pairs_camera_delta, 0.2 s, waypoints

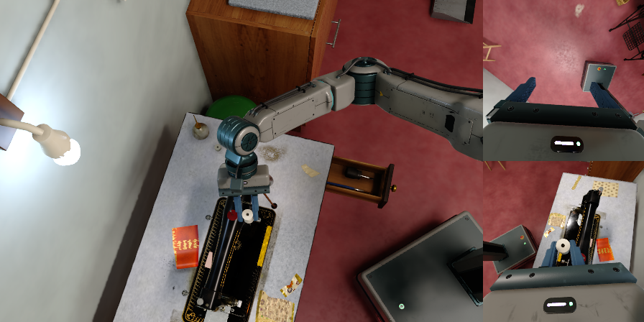R 15 124 1023, 10 84 53, -99 8 7, 24. L 610 843 420, 9 34 94, -48 -81 34, 110. Camera 1395, -9 -34 -94

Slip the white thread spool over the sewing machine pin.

R: position x=-41 y=-22 z=-7 rotation rx=-1.0 ry=+0.7 rz=+3.0 grip=-10 | L: position x=+0 y=+0 z=+0
